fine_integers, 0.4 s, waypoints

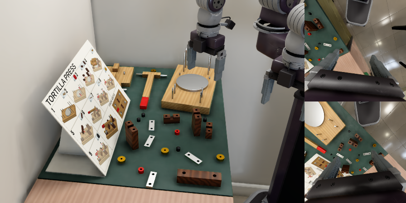R 318 -266 1113, 0 0 -100, 0 100 0, 94. L 350 14 1130, 0 0 -100, 0 100 0, 94. Base. Camera 1062 269 1602, -58 -60 -56, -72 70 -1
31779,-26611,111309,2,-31390,-28,9400,35037,1415,112957,-4,-31412,2,9400,0,0,0

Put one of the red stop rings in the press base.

31781,-26556,111307,1,-31405,-11,9400,35056,1426,112895,-5,-31418,14,9400,-404,-798,503
